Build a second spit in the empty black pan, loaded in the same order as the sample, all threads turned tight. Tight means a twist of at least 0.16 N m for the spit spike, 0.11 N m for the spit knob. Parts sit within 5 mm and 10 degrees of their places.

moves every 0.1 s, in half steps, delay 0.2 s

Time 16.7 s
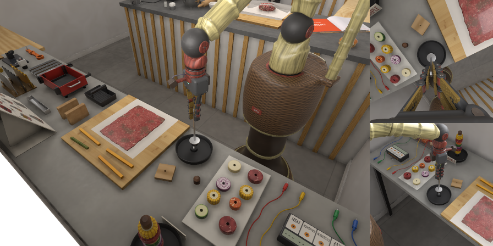C542 R505638413501600500457500590006e581529474

Re496512498
Re495512496
Re495512496
Re495510496
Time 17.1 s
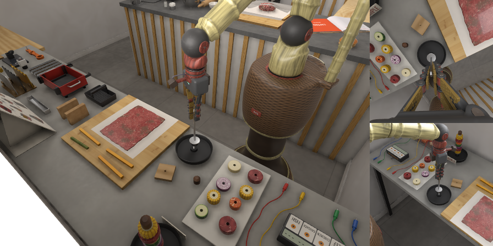C542 R505638413501600500457500590006e581532474

Re495508496
Re495508496
Re495508496
Re495508496
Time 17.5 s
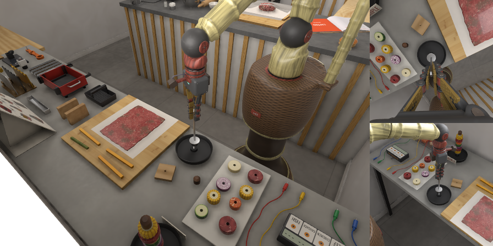C542 R505638413501600500457500590006e582533474

Re495508496
Re495508496
Re495508496
Re495508496
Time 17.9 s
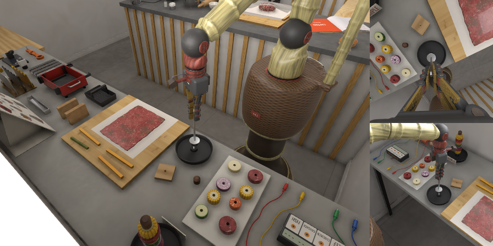C542 R505638413501600500457500590006e582534475

Re495508496
Re496516498
Re497522499
hold
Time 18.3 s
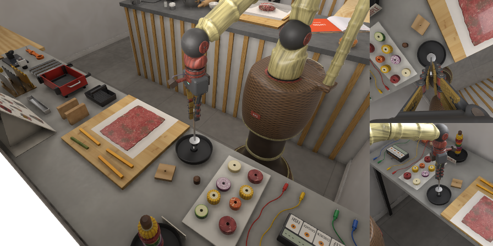C542 R505638413501600500457500590006e582535475

hold
hold
hold
hold
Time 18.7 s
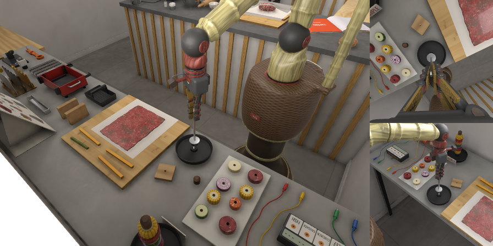C542 R505638413501600500457500590006e583537475

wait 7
R500494504
hold
R501496502
hold
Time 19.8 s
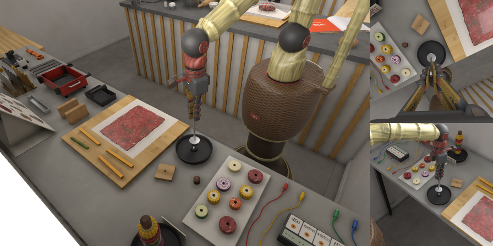C542 R505638413501600500457500590006e583537475

hold
hold
R499500503
R499504503
R498508504
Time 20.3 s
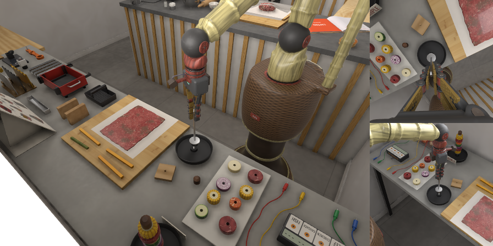C542 R505638412501600500457500590006e583537475

R499506503
R499504503
R501504502
R502506503
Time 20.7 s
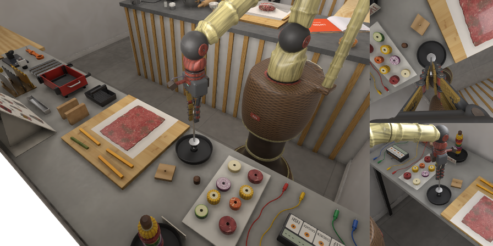C542 R505641412501600500457500590006e582538475

R502506503
R500506504
R499510503
R499496503
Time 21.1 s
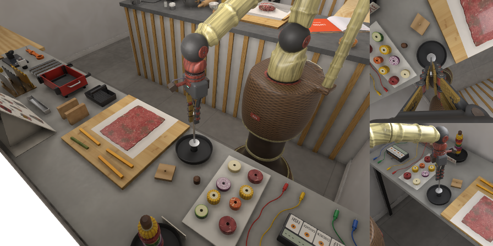C542 R505642412501600500457500590006e582538474

hold
hold
hold
hold
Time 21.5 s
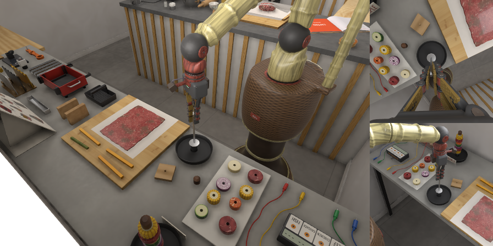C542 R505642412501600500457500590006e581538474

hold
hold
hold
R499494506
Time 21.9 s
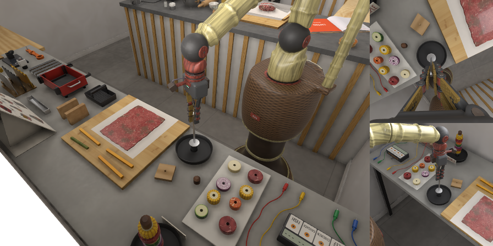C542 R505642412501600500457500590006e582538474

hold
hold
R502498503
R501502502
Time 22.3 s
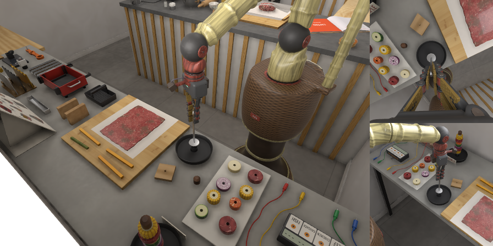C542 R505642413501600500457500590006e582538475

R501504502
R499506503
R500506504
R502504503
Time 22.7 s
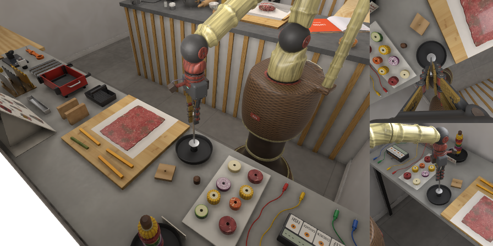C542 R505643413501600500457500590006e581538474

R501504502
R501508502
hold
R501496502
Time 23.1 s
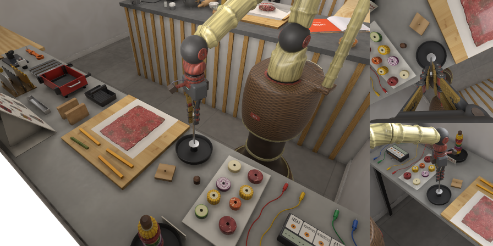C542 R505644413501600500457500590006e581539474

hold
hold
hold
hold
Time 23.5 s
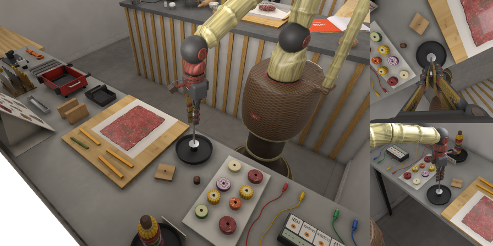C542 R505644413501600500457500590006e581539474

hold
R503496501498550501500
R503496498497600499500
R502496496499618498500
R502496496499620498500e490506492
R501496497500620500500
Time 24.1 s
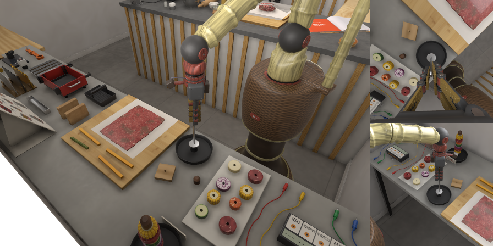C542 R505644412501600500503500600006e581538474

R499498498500620500500
R499498498499622498500
R497498499499622498500
R497498499499620498500
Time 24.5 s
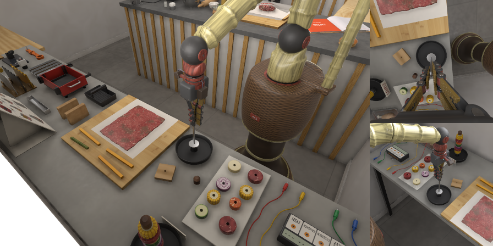C542 R504644411501600500580499560006e581538473

R497496502499620498500
R497498502499620498500
R498498504500620500500
R499498506500620500500
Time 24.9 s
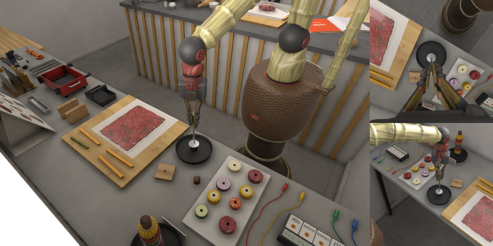C542 R503644411501600500597499475006e579537473

R499498506499622498500
R500498507499622498500
R500498507500620500500
R501498506500620500500
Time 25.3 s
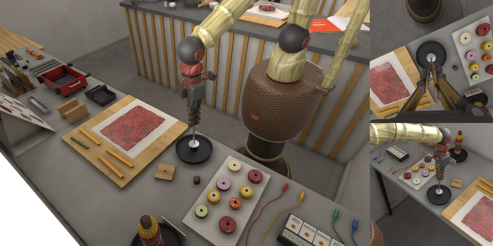C542 R502644412501600500541500409006e579536472

R504498507499620498500
R504498507499620498500
R506498506499620498500
R506498506500622500500
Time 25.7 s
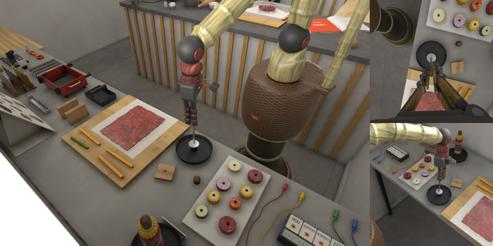C542 R502644413501600500455500411006e578535473

R508498505500622500500
R507498503500620500500
R508498502499620498500
R507496500499620498500
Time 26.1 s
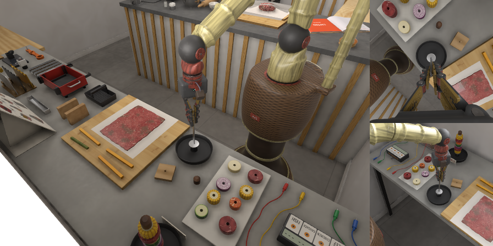C542 R503644414501600500400501491006e579534473

R507496500500612500500
R506496501500570500500
R503496501499526498500
hold
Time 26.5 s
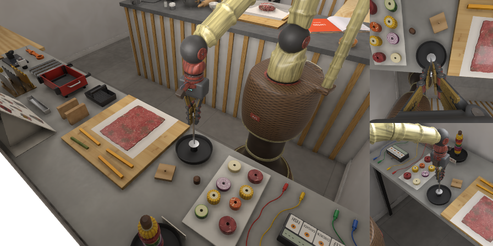C542 R504644413500600500421500561006e580533473

hold
R501498502500500500510
hold
hold
hold
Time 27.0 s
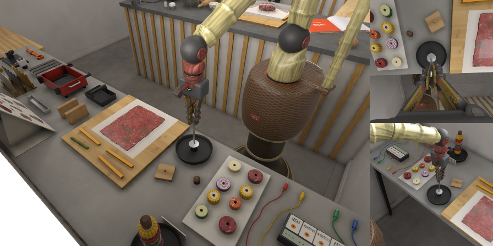C542 R504644413501600500422501563006e579533473

hold
R502496503
R502496503500492500500
R499496506500450500500
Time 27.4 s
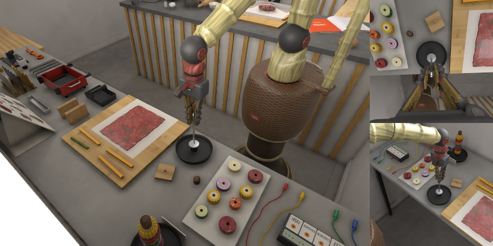C542 R504644413501600500422501563016e579533473

R497496507500406500500
R496498505500384500500
R495498503500380500500
R495498503500380500500e490510495
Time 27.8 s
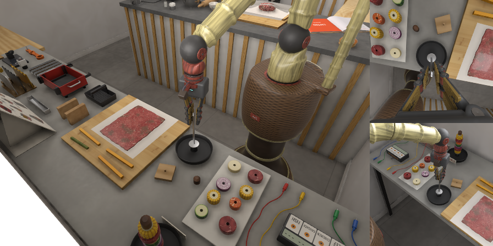C542 R504644414501600500402501521016e579532473

R494496501498380501500
R496496500498380501500
R496494498500380500500
R498498497500378500500
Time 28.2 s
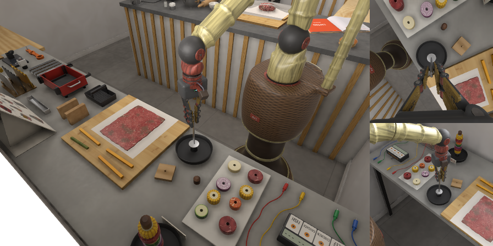C542 R503644413501600500423500436016e578533473

R498498497500378500500
R501496497500380500500
R502496496500380500500
R505496497498380501500
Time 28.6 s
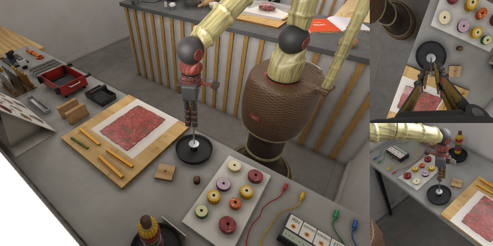C542 R502644412501600500502500400016e577532472

R505498497498380501500
R504496500500380500500
R506498501501380502500
R506498501498380501500
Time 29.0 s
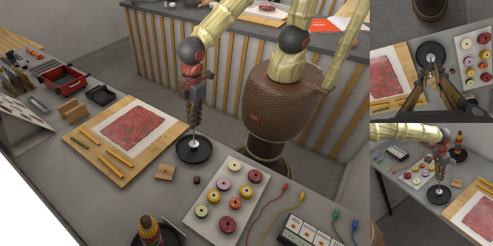C542 R503644411501600500579499439016e577532471

R508496502500380500500
R507494503500380500500
R506498506500380500500
R505498508498380501500
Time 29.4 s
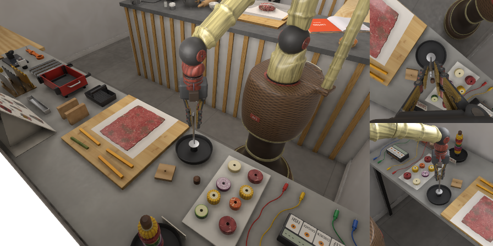C542 R504644411501600500599499513016e578531471

R505496508498380501500
R504496510500380500500
R501496509500380500500
R501498509500380500500
